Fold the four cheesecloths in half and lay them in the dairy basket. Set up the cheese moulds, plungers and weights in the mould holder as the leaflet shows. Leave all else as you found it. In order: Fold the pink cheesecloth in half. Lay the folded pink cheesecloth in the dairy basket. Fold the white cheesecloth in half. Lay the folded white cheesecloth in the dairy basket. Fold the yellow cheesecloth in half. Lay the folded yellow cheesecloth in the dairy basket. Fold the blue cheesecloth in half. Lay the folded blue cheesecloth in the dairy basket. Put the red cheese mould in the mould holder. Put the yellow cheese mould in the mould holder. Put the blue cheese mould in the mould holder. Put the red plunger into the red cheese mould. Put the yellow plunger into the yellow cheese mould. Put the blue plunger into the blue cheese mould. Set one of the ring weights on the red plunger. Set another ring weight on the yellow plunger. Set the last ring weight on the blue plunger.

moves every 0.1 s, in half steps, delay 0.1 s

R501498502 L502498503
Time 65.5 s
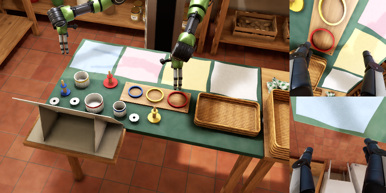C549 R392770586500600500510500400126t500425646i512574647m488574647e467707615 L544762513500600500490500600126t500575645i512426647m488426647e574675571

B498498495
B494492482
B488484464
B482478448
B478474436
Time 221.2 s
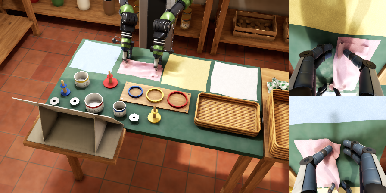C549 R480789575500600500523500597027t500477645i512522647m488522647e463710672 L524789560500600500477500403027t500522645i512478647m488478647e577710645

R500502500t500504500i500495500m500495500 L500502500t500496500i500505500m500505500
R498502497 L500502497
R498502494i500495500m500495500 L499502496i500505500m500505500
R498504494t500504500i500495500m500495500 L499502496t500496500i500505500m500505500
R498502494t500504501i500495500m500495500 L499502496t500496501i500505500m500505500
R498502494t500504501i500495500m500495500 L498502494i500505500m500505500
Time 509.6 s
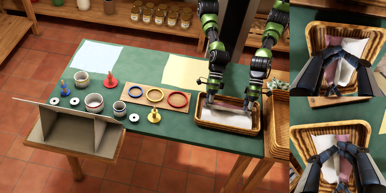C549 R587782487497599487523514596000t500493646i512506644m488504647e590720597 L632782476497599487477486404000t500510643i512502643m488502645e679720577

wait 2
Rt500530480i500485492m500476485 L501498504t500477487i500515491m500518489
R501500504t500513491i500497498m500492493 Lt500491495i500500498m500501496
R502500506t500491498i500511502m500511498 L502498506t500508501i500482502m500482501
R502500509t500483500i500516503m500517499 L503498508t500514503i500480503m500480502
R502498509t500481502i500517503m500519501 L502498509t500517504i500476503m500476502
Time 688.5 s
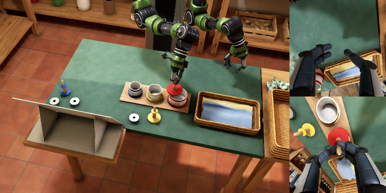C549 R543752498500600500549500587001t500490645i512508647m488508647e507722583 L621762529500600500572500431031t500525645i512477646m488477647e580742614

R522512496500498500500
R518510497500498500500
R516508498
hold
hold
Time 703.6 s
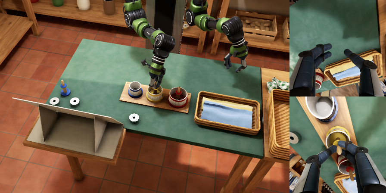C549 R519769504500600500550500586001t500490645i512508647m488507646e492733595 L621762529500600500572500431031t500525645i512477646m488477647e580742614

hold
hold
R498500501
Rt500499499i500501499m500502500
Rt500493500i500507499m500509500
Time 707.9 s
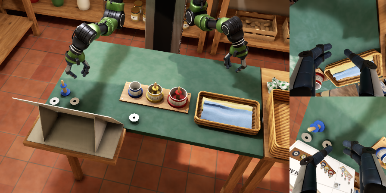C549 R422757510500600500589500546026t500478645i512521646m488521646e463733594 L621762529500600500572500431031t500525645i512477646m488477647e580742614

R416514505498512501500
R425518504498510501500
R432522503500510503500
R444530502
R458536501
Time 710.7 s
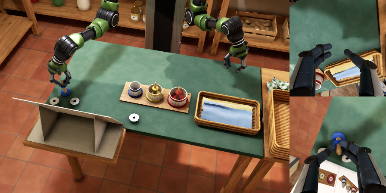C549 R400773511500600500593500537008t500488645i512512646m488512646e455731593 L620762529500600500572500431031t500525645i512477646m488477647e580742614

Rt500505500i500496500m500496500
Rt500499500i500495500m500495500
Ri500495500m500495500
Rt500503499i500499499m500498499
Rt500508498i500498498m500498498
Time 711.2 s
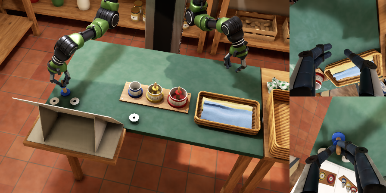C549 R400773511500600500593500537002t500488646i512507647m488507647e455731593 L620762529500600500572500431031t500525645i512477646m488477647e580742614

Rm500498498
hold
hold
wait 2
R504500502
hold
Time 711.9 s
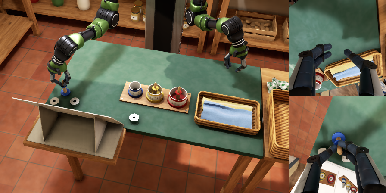C549 R400773511500600500593500537000t500492646i512509646m488509647e455731593 L620762529500600500572500431031t500525645i512477646m488477647e580742614

hold
hold
hold
R501490502
R501480502
R504470502
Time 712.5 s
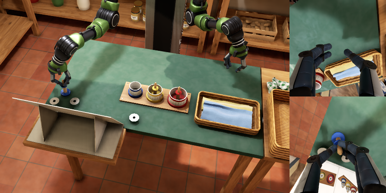C549 R400773511500600500593500537000t500492646i512509646m488509646e455731593 L620762529500600500572500431031t500525645i512477646m488477647e580742614

R504462502498498501500
R510458503
R512456503500496500500
R522458503500494500500
R532462503500492500500
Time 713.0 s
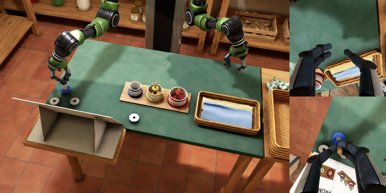C549 R401766511500600500592500538000t500492646i512509646m488509646e455731592 L620762529500600500572500431031t500525645i512477646m488477647e580742614

R544466502500490500500
R554470502500488500500
R561472501500488500500
R564476502502488499500
R570478500500486500500
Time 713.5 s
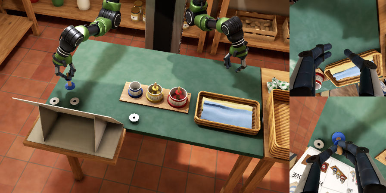C549 R408760511500600500590500543000t500492646i512509646m488509646e458732593 L620762529500600500572500431031t500525645i512477646m488477647e580742614

R574480502502486499500
R580482500500484500500
R583482500500484500500
R586484501499484498500
R587486502499484498500
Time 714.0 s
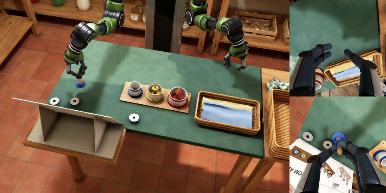C549 R422756511499600500586500552000t500492646i512509646m488509646e464734595 L620762529500600500572500431031t500525645i512477646m488477647e580742614

R587488502500482497500
R586488501502482499500
R586490501502482499500
R587492502500482500500
R587492502500482500500
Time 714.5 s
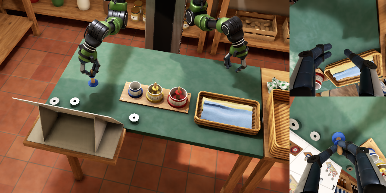C549 R440754510500600500578500562000t500492646i512509646m488509646e469735598 L621762529500600500572500431031t500525645i512477646m488477647e580742614

R586492501500482500500
R584494502499482498500
R581494501499482498500
R578496501499484498500
R574496502502484499500
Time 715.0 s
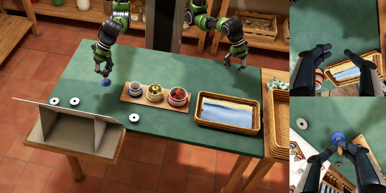C549 R457753510500600500570500571000t500492646i512509646m488509646e474736600 L621762529500600500572500431031t500525645i512477646m488477647e580742614

R571496501502486499500
R568496501500486500500
R566496501499486498500
R561496501499486498500
R557496502500488500500
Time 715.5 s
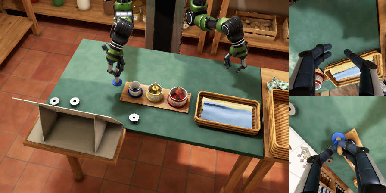C549 R471752510500600500563500578000t500492646i512509646m488509646e477737600 L621762529500600500572500431031t500525645i512477646m488477647e580742614

R556498501500490500500
R551498501500492500500
R548500501499492498500
R546502501499492498500
R541504501500492500500
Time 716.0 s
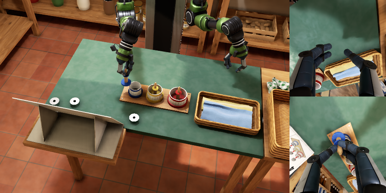C549 R482752510500600500557500582000t500492646i512509646m488509646e480736600 L621762529500600500572500431031t500525645i512477646m488477647e580742614

R538508501500494500500
R534510502500494500500
R530510503
R527510502
R521508502500498500500
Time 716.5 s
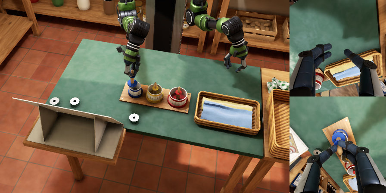C549 R490754509500600500553500585000t500492646i512509646m488509646e482736600 L621762529500600500572500431031t500525645i512477646m488477647e580742614

R518508501
R511504502499498498500
hold
hold
hold
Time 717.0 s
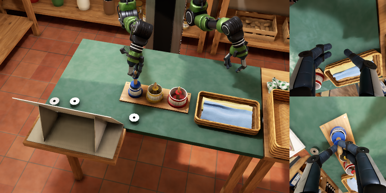C549 R493755509500600500552500585000t500492646i512509646m488509646e483736600 L621762529500600500572500431031t500525645i512477646m488477647e580742614

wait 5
R497500502
R496504501
R497506500
R498508501
R498510501
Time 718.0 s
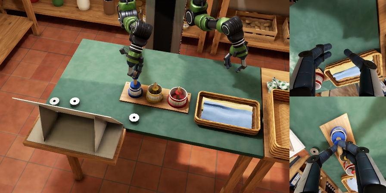C549 R493756509500600500552500585000t500492646i512509646m488509646e483736601 L621762529500600500572500431031t500525645i512477646m488477647e580742614

R500512503
R500514503
R500514503
R498516501
R498518501
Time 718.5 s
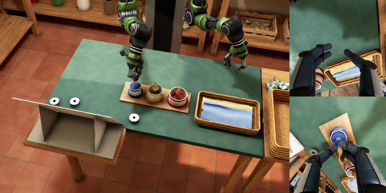C549 R493759509500600500552500585000t500492646i512509646m488509646e483737601 L621762529500600500572500431031t500525645i512477646m488477647e580742614

R498520501
R500520503
R500522503
R500522503
R500522503
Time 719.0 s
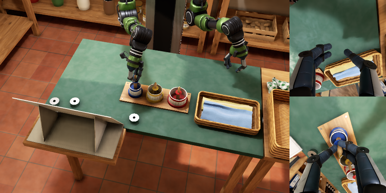C549 R493763509500600500552500585000t500492646i512509646m488509646e482737603 L621762529500600500572500431031t500525645i512477646m488477647e580742614

R500522503
R500522503
R500522503
R498518501500500500500
R498516501
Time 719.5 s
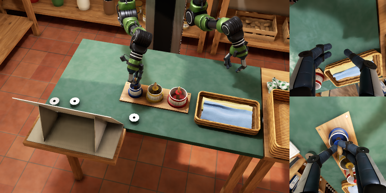C549 R493768509500600500552500585000t500492646i512509646m488509646e482738604 L621762529500600500572500431031t500525645i512477646m488477647e580742614

hold
hold
hold
R500500503
hold
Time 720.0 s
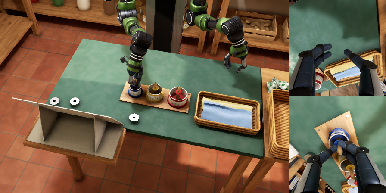C549 R493769509500600500552500585000t500492646i512509646m488509646e482738605 L621762529500600500572500431031t500525645i512477646m488477647e580742614

hold
Rt500503498i500497499m500498499
Rt500497500i500502500m500502500
Rt500491500i500507500m500508500
Rt500490500i500509500m500509500
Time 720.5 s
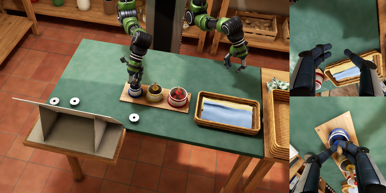C549 R493769509500600500552500585003t500490645i512510646m488510646e482738605 L621762529500600500572500431031t500525645i512477646m488477647e580742614

Rt500492500i500508500m500509500
Ri500504500m500504500
hold
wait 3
R498490501t500491500i500509500m500509500
R498480501t500483500i500517500m500517500
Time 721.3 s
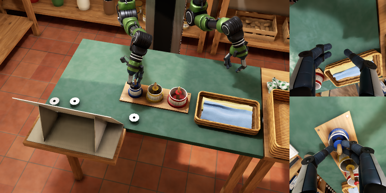C549 R493769509500600500552500585021t500480645i512518646m488519646e482738605 L621762529500600500572500431031t500525645i512477646m488477647e580742614

R498468501t500478500i500522500m500522500
R500460503
R500456500
R500454493500498500500
R499462478500496500500
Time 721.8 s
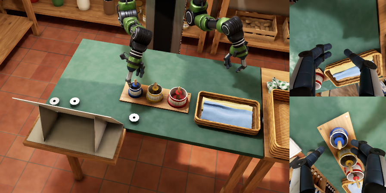C549 R493763509500600500552500585066t500458646i512541646m488541646e482737603 L621762529500600500572500431031t500525645i512477646m488477647e580742614

R497470460500492500500
R498480444500490500500
R497486432500490500500
R496488425500488500500
R497492420500488500500
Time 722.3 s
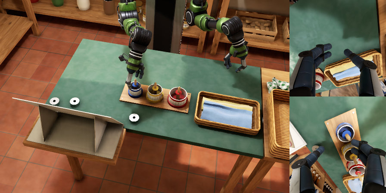C549 R493759501500600500548500588067t500457646i512541646m488541646e484734595 L621762529500600500572500431031t500525645i512477646m488477647e580742614

R497498417500488500500
R498506414498488501500
R500514417497488500500
R501522422497488500500
R501530429499488498500
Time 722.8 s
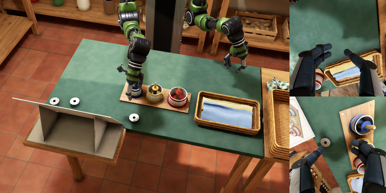C549 R492759483500600501540499592067t500457646i512541646m488541646e485727582 L621762529500600500572500431031t500525645i512477646m488477647e580742614

R502536436499490498500
R502540446497492500500
R501544454497492500500
R499548468
R496550478498494501500
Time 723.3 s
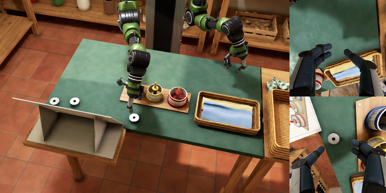C549 R493767471500600501534499594067t500457646i512541646m488542646e485721573 L621762529500600500572500431031t500525645i512477646m488477647e580742614

R496550488
R497546492
R498540497499498498500
R499538498
R498532501
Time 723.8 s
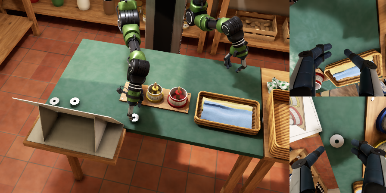C549 R493776468500600500532500595067t500457646i512541646m488542646e485719570 L621762529500600500572500431031t500525645i512477646m488477647e580742614

R498528501
hold
R498510501
hold
hold
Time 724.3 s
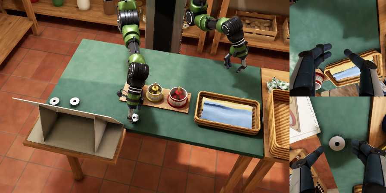C549 R493781468500600500532500595067t500457646i512541646m488541646e485718570 L621762529500600500572500431031t500525645i512477646m488477647e580742614

hold
R497504502
R497510502
R497518502
R498522501
R498524501
